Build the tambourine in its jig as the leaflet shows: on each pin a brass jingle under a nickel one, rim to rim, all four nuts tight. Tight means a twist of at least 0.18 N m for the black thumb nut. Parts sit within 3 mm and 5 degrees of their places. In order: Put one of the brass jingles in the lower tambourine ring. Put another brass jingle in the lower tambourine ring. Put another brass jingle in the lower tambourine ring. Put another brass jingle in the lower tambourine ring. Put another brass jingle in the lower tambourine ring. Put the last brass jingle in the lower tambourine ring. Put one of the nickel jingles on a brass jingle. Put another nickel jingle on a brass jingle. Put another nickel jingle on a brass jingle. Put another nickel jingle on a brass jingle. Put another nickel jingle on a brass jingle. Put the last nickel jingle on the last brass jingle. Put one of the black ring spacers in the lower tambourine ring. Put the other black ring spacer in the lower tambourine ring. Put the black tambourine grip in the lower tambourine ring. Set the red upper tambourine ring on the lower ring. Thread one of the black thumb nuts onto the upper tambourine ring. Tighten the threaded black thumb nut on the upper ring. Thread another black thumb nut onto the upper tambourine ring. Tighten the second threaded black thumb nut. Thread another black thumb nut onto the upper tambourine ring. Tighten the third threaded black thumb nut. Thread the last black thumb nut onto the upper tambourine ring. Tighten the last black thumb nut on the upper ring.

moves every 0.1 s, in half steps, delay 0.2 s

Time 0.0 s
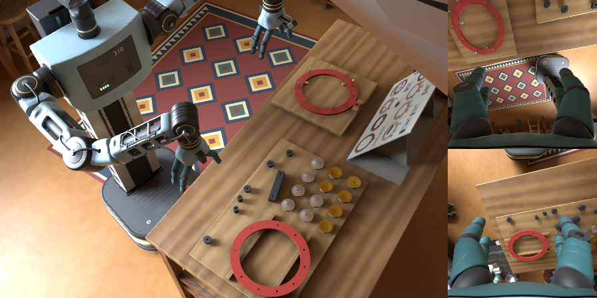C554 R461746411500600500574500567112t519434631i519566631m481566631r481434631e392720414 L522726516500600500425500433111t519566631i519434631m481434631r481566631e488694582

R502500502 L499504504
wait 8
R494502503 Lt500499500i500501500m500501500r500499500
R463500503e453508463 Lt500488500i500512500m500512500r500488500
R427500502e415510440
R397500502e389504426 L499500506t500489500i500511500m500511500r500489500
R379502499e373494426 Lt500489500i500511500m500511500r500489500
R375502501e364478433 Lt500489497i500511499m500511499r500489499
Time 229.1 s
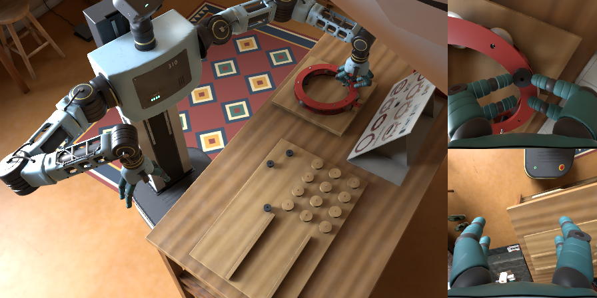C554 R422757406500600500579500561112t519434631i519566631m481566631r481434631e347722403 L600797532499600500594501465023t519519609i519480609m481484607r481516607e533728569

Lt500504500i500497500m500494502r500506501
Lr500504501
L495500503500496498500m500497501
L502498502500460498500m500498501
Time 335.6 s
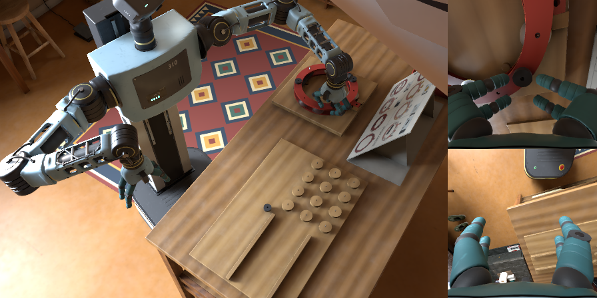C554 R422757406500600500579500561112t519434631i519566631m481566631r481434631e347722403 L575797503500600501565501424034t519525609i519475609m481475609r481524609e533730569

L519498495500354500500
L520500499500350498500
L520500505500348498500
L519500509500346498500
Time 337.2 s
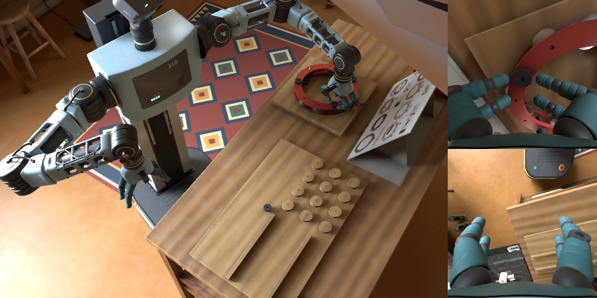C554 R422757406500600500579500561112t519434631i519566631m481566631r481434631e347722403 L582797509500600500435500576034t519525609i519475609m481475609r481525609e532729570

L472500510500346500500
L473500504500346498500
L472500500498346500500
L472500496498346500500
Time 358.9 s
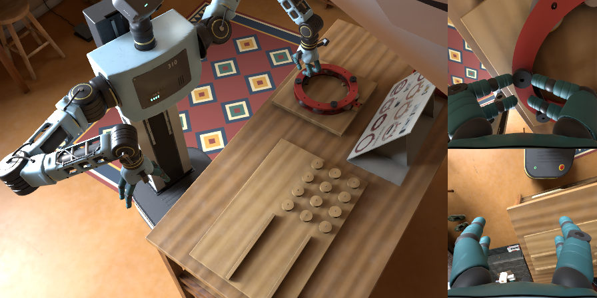C554 R422757406500600500579500561112t519434631i519566631m481566631r481434631e347722403 L559797553500600501545501411021t518518609i519481609m481485608r481515608e507695588

L494502525498638500500t500499500i500501500
L498502528500654500500t500499500i500501500
L504502529500660502500
L508502527500660500500
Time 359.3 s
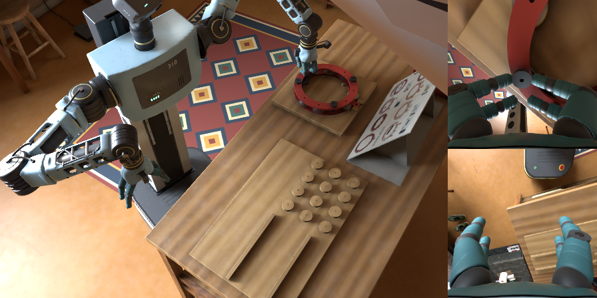C554 R422757406500600500579500561112t519434631i519566631m481566631r481434631e347722403 L559797555501600501509501400022t518518610i519480610m481485608r481516608e505695589

L515502524500662500500t500499499
L517502521500662500500i500501499e513534508
L522500515500662500500e517536506
L523500509500662500500e522538503
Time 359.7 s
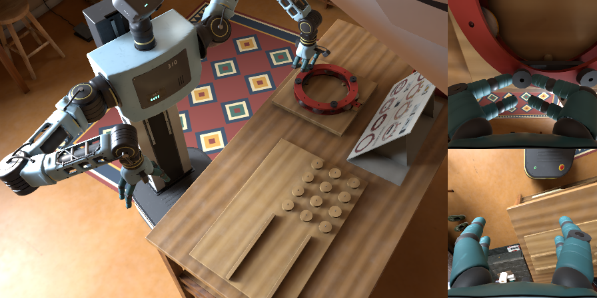C554 R422757406500600500579500561112t519434631i519566631m481566631r481434631e347722403 L560797559501600500431501428022t518518610i519480610m481485608r481516608e503697591

L524500503500662500500i500502499
L525500497500662500500
L523500491500662500500
L520500487500662500500
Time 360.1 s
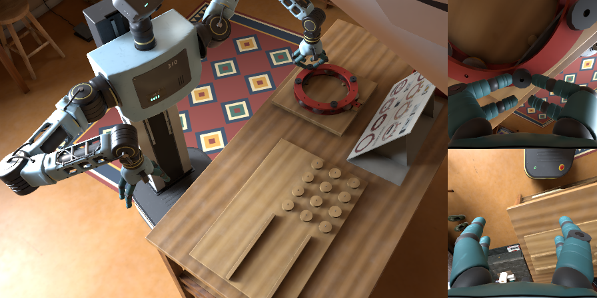C554 R422757406500600500579500561112t519434631i519566631m481566631r481434631e347722403 L564797561501600499400501507022t519518609i519480609m481485608r481516608e504702593

L517500482500662498500
L511500479500660498500t500498499i500503499
L505500476500660498500
L499500476500662500500
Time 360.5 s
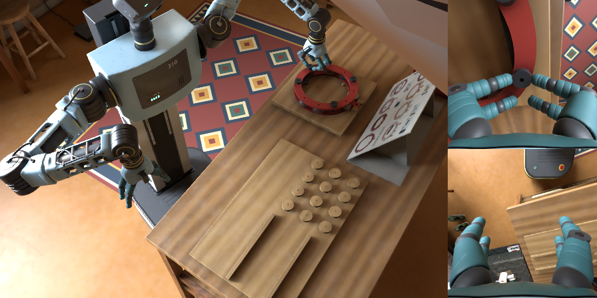C554 R422757406500600500579500561112t519434631i519566631m481566631r481434631e347722403 L568797559500600499441501581022t519518609i519480609m481485608r481516608e506705592

L495500475500662500500i500503498e523526493
L489500476500662500500
L483500479500662500500
L478500483500662500500
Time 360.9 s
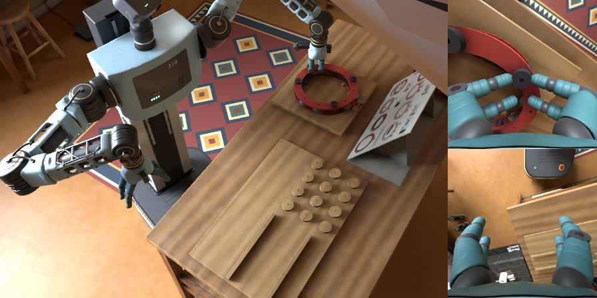C554 R422757406500600500579500561112t519434631i519566631m481566631r481434631e347722403 L568797555499600499523501597022t519518609i519480610m481485608r481516608e508707592

L475500489500662500500i500504498
L473500492500660500500
L472500498500660500500t500498499
L471500502500652500500e500506502
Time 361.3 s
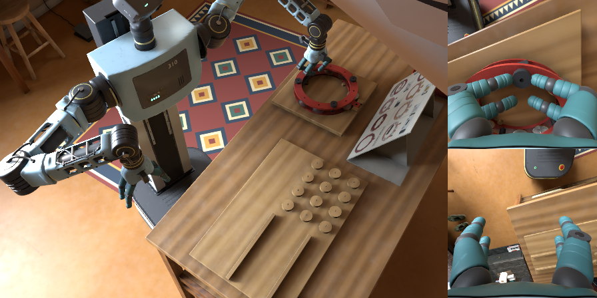C554 R422757406500600500579500561112t519434631i519566631m481566631r481434631e347722403 L566797552499600500590501545021t519518609i519480609m481485608r481516608e508708593

L479500503500614500500e504510501
L487500504
hold
hold
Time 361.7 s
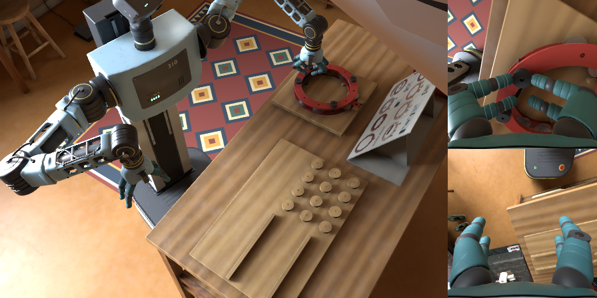C554 R422757406500600500579500561112t519434631i519566631m481566631r481434631e347722403 L562797551500600501594501466021t519518609i519480609m481485608r481516608e505708594

hold
hold
Lt500504499i500498498m500494500r500506500
Lt500506499i500496499m500490501r500508501
Lt500507500i500495500
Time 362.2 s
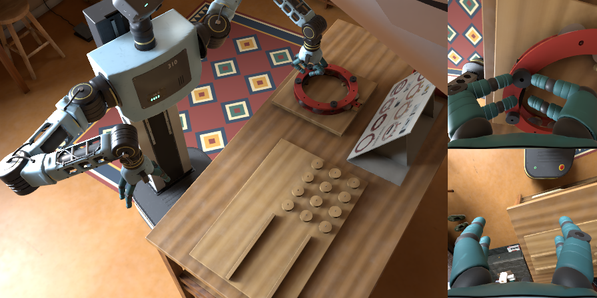C554 R422757406500600500579500561112t519434631i519566631m481566631r481434631e347722403 L562797551500600501589501455021t519518609i519480609m481485608r481516608e505708594

Lt500504501i500496501m500494501r500505501
Li500498501
Lm500499501
L498500502500494500500
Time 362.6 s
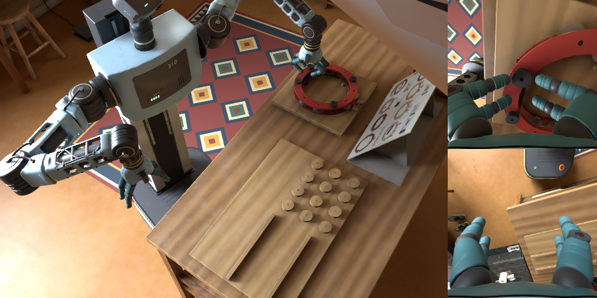C554 R422757406500600500579500561112t519434631i519566631m481566631r481434631e347722403 L562797551500600501589501455032t519525609i519476609m481476609r481523609e505708594

L504498501500452500500
L512494500500404500500
L520496501500362500500
L522498503500344500500
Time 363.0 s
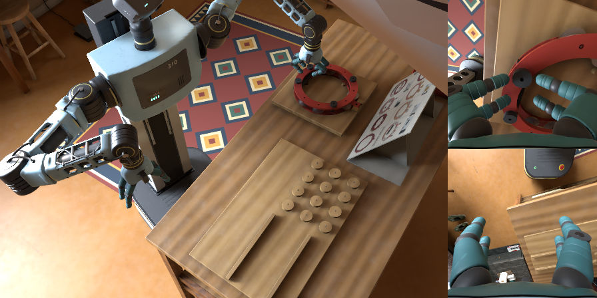C554 R422757406500600500579500561112t519434631i519566631m481566631r481434631e347722403 L562797551499600501594501465033t519525609i519475609m481475609r481525609e505708594

L521500509500336500500e528512486
L520500513500336500500e524514489
L518500519500334498500
L513500522500334500500
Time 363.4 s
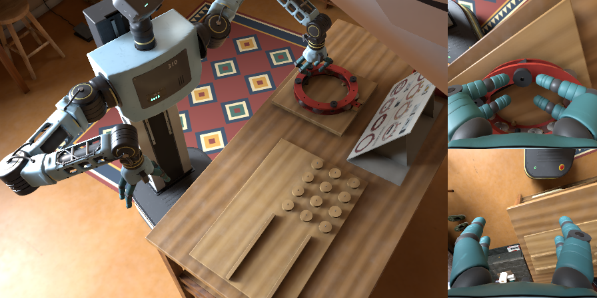C554 R422757406500600500579500561112t519434631i519566631m481566631r481434631e347722403 L566796552499600500589501545033t519525609i519475609m481475609r481525609e507708593

L509500525500334500500
L502500527500334500500
L498500528500336500500
L490500527500336500500
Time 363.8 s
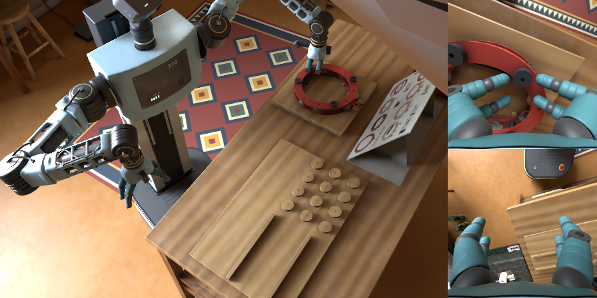C554 R422757406500600500579500561112t519434631i519566631m481566631r481434631e347722403 L568796555499600499521501598033t519525609i519475609m481475609r481525609e508708592

L487500524500334500500
L481500522500334500500e501490496
L477500517500334500500e501490496
L474502513500334500500e501488496
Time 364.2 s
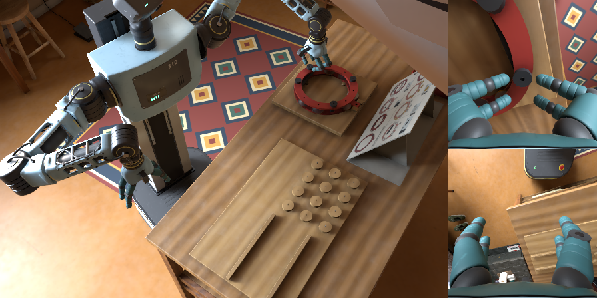C554 R422757406500600500579500561112t519434631i519566631m481566631r481434631e347722403 L567796559500600499437501577033t519525609i519475609m481475609r481525609e506705592

L471502506500334500500e503484492
L471502502500334500500e508482489
L472500496500336500500e510484487
L475500491500334500500
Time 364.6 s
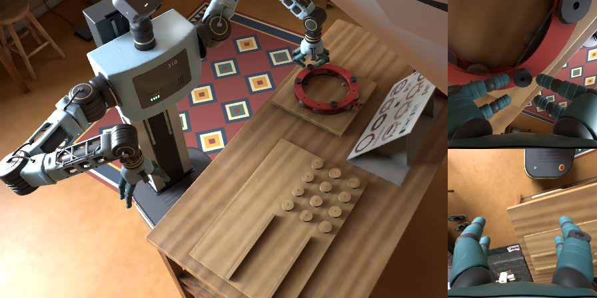C554 R422757406500600500579500561112t519434631i519566631m481566631r481434631e347722403 L564796560501600499400501499033t519525609i519475609m481475609r481525609e504702593

L478500485500334500500
L480500481500334500500
L487500478500334500500
L491502477500334500500
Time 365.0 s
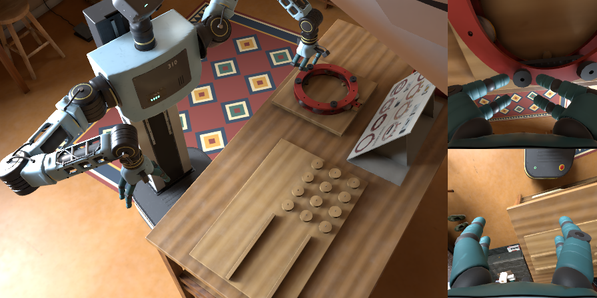C554 R422757406500600500579500561112t519434631i519566631m481566631r481434631e347722403 L560796559501600500438501422033t519525609i519475609m481475609r481525609e503698591

L497504475500334500500
L501506478500342500500e537506479
L502506484500384500500
hold
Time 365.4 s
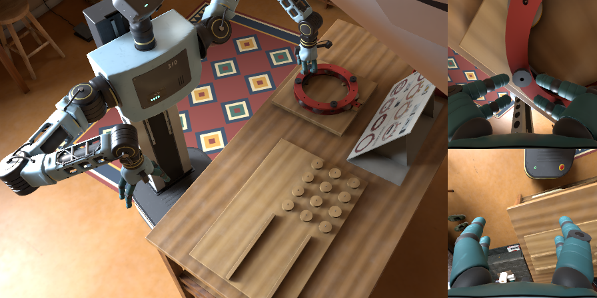C554 R422757406500600500579500561112t519434631i519566631m481566631r481434631e347722403 L559796555500600501522501403033t519525609i519475609m481475609r481525609e505695589

L500502498500472500500
hold
hold
hold
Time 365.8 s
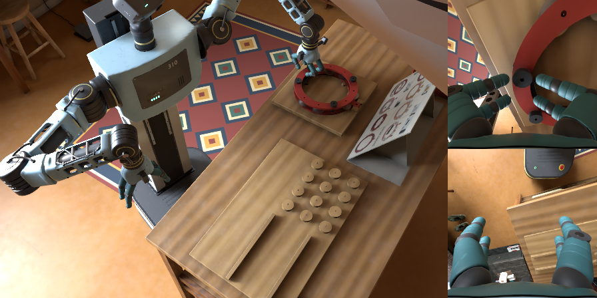C554 R422757406500600500579500561112t519434631i519566631m481566631r481434631e347722403 L560797553499600501558501419033t519525609i519475609m481475609r481525609e507695587

Lt500495500i500505500m500505500r500495500
hold
Lt500495500i500505500m500505500r500495500
Lt500499499i500501499m500502499r500499499
Lt500498498i500504498m500504498r500497498
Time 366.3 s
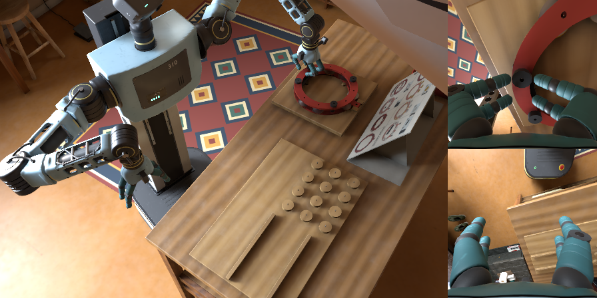C554 R422757406500600500579500561112t519434631i519566631m481566631r481434631e347722403 L560797553499600501559501419027t519522609i519478609m481478609r481522609e507695587

Lt500497498i500506497m500506497r500495497
L495502503500508500500t500496498i500507496m500506496r500494497
L495500509500550500500t500496499i500507497r500495498
L492500517500598500500m500503499r500496499
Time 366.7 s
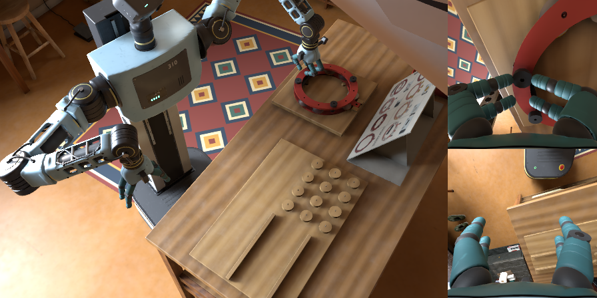C554 R422757406500600500579500561112t519434631i519566631m481566631r481434631e347722403 L560797553499600501559501419021t519519608i519481609m481484607r481517607e507695587

L493500523500638500500t500496499i500507497
L494500527500656500500t500496498r500499500
L500502528500664500500t500497498i500506497m500499501r500501501
L506502527500666500500t500498499i500504498m500498502r500502502
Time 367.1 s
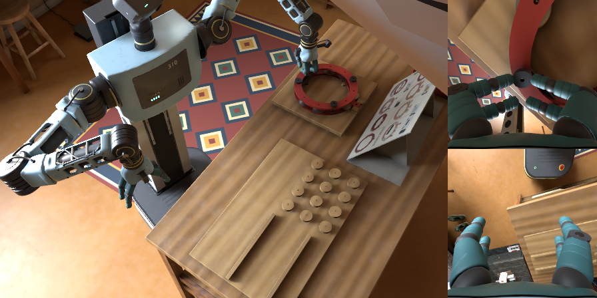C554 R422757406500600500579500561112t519434631i519566631m481566631r481434631e347722403 L559797555500600501513501401020t519518608i519481609m481488605r481513605e506695588

L511502524500666500500i500503498m500497502r500503502
L515500520500666500500t500499500i500503499r500503502
L520502515500666500500i500503499m500498501
L523502511500666500500e522540505
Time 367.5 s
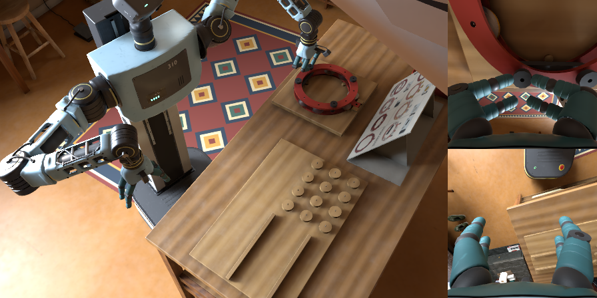C554 R422757406500600500579500561112t519434631i519566631m481566631r481434631e347722403 L560797559501600500431501427021t519518608i519481609m481486607r481515607e504697591

L524502505500666500500t500498499i500504498
L524502499500666500500
L523502493500666500500r500500499
L520502487500666500500m500501499
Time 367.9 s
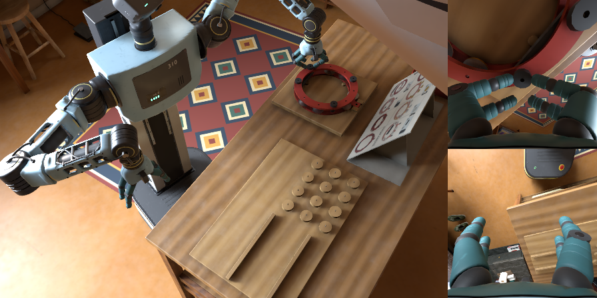C554 R422757406500600500579500561112t519434631i519566631m481566631r481434631e347722403 L564797560501600499400501508021t519519609i519481609m481484608r481516608e504701592

L517500482500666500500r500499499
L511500479500668498500t500497499i500504498
L505500476500666498500
L501502476500666498500m500501500
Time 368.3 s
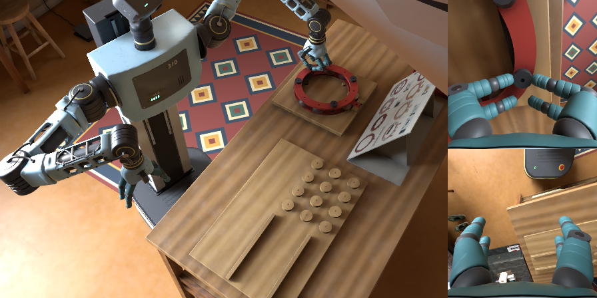C554 R422757406500600500579500561112t519434631i519566631m481566631r481434631e347722403 L568797558500600499443501582021t519519609i519481609m481485607r481516607e506705592

L495502475500666500500e525526491
L489502476500666500500e521524493
L483502479500666500500m500499500e517520494
L478500483500666500500t500498499i500503499r500501501e515514494
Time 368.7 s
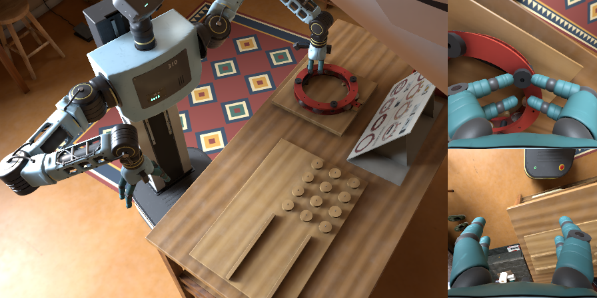C554 R422757406500600500579500561112t519434631i519566631m481566631r481434631e347722403 L568797554499600499529501596021t519518609i519481609m481486607r481515607e508707592

L476500487500666500500m500498501e510512497
L473500492500666500500
L472502498500666500500
L471502504500658500500i500504498
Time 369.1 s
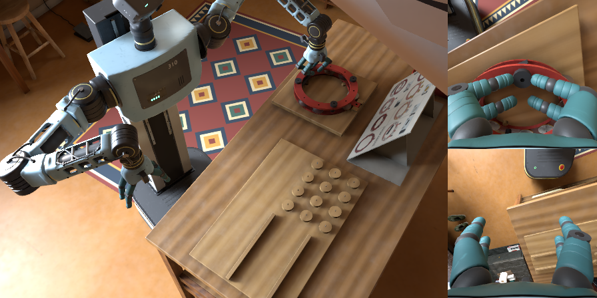C554 R422757406500600500579500561112t519434631i519566631m481566631r481434631e347722403 L566797551499600500593501537021t519518609i519481609m481484607r481516608e508708593

L479502505500616500500
L487502504498568500500m500501500
Lr500500499
hold
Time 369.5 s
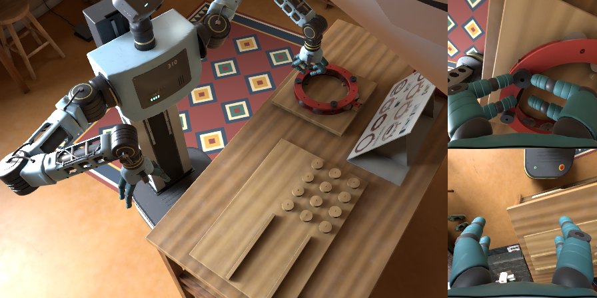C554 R422757406500600500579500561112t519434631i519566631m481566631r481434631e347722403 L562797551499600501592501461021t519518609i519481609m481484608r481516608e505708594

L498500502500502500500
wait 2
Li500502499
Lt500499500i500501500
Lt500501500i500499500m500499500r500501500
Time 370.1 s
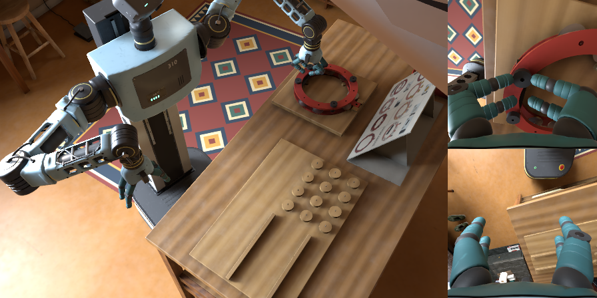C554 R422757406500600500579500561112t519434631i519566631m481566631r481434631e347722403 L562797552499600501589501455022t519519609i519481610m481485608r481516607e505707594

Lt500504500i500497500m500496500r500503500
Lt500505500i500495500m500494500r500506500
L498502502t500506500i500494500m500492501r500507501
Lt500503500i500497500r500506502
Lm500496501
L498500502500492500500
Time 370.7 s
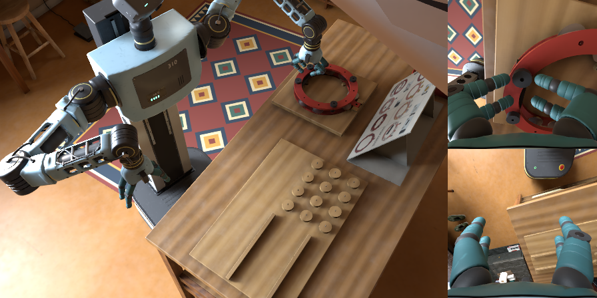C554 R422757406500600500579500561112t519434631i519566631m481566631r481434631e347722403 L562797551499600501589501455033t519525609i519475610m481478608r481522608e505707594

L504498501500450500500
L512496498500402500500m500499501
L520496501500364500500e530514486
L524498503500344500500e530516486
